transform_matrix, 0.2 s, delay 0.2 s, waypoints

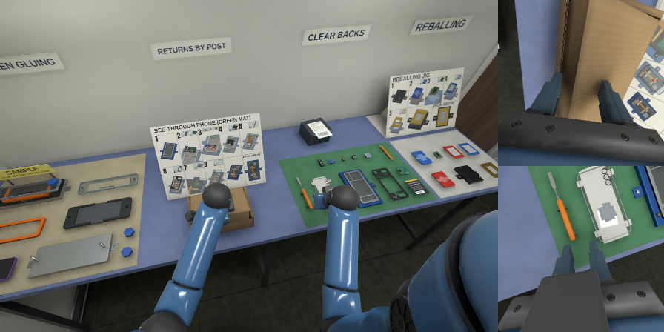R 489 -400 107, 48 -18 -86, -23 -97 8, 26. L 543 -39 98, 32 -1 -95, 95 -4 32, 55. Base. Camera 108 -21 829, 64 -18 -75, -27 -96 0
right matrix: 0.847 -0.226 0.482 0.489 -0.155 -0.971 -0.183 -0.400 0.509 0.080 -0.857 0.107; gripper: 0.026
left matrix: 0.045 0.945 0.323 0.543 0.999 -0.043 -0.013 -0.039 0.001 0.323 -0.946 0.098; gripper: 0.055
base: 0.000 0.000 0.000

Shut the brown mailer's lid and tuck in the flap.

right matrix: 0.868 -0.039 0.494 0.485 -0.030 -0.999 -0.026 -0.425 0.495 0.008 -0.869 0.115
left matrix: 0.045 0.964 0.260 0.540 0.999 -0.045 -0.008 -0.037 0.004 0.260 -0.966 0.091
base: 0.000 0.000 -0.001
